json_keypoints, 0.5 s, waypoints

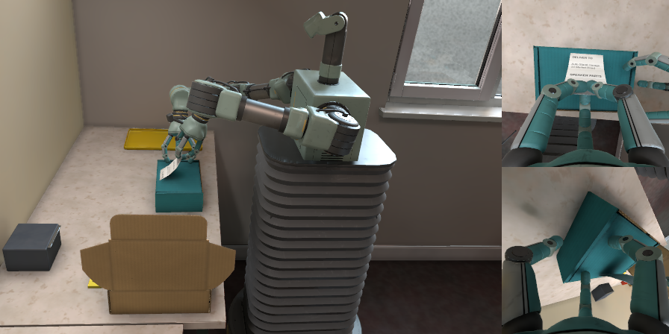R 480 -217 857, 1 48 -88, -4 87 48, 77, tips 0 -46 147, 40 23 146, -40 23 147. L 473 -97 934, 41 1 -91, 53 -82 23, 0, tips 0 9 145, 6 -1 142, -6 -5 143. Base. Camera 441 1312 1627, -14 -88 -46, -99 11 8
{"right": {"points": [479.1, -275.1, 962.2, 481.8, -259.4, 833.8, 477.8, -174.7, 880.6], "thumb": [0.0, -46.3, 146.5], "index": [40.0, 23.4, 146.4], "middle": [-40.2, 23.5, 146.8]}, "left": {"points": [423.8, -99.0, 1043.0, 478.4, -105.5, 935.9, 467.9, -89.1, 931.4], "thumb": [0.0, 9.1, 144.6], "index": [5.6, -0.8, 142.5], "middle": [-6.1, -4.6, 143.5]}, "base": [0.0, 0.0, 0.000]}

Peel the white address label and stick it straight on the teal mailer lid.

{"right": {"points": [481.9, -272.9, 955.3, 481.1, -260.0, 826.4, 477.7, -173.5, 872.3], "thumb": [0.0, -46.4, 146.5], "index": [40.2, 23.4, 146.5], "middle": [-45.2, 13.5, 147.8]}, "left": {"points": [394.2, -100.3, 1008.1, 454.3, -106.4, 904.0, 444.0, -90.0, 899.0], "thumb": [0.0, 2.4, 141.2], "index": [-1.3, 0.5, 138.7], "middle": [2.0, 1.4, 138.2]}, "base": [0.0, 0.0, -0.001]}
